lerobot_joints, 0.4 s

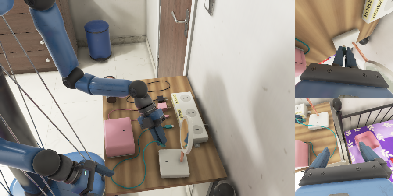R joints 10 -27 131 19 -60 151, 423 -212 98, 72 16 -67, 26 -97 5, 94. L joints -13 4 102 21 -67 -84, 560 31 73, 52 -45 -73, 83 5 56, 13. Torso joints 642. Base. Camera 635 -596 907, -15 71 -69, 98 21 0
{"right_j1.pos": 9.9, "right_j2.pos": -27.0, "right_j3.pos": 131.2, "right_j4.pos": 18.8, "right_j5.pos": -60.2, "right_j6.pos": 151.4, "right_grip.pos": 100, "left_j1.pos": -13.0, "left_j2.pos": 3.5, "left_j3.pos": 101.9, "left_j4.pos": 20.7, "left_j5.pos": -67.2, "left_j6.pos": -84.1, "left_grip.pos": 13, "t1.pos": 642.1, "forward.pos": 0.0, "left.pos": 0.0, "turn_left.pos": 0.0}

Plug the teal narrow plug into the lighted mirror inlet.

{"right_j1.pos": 9.9, "right_j2.pos": -27.1, "right_j3.pos": 131.3, "right_j4.pos": 18.8, "right_j5.pos": -60.2, "right_j6.pos": 151.4, "right_grip.pos": 100, "left_j1.pos": -11.0, "left_j2.pos": 17.8, "left_j3.pos": 84.1, "left_j4.pos": 34.1, "left_j5.pos": -80.3, "left_j6.pos": -65.9, "left_grip.pos": 0, "t1.pos": 642.1, "forward.pos": 0.0, "left.pos": 0.0, "turn_left.pos": 0.0}
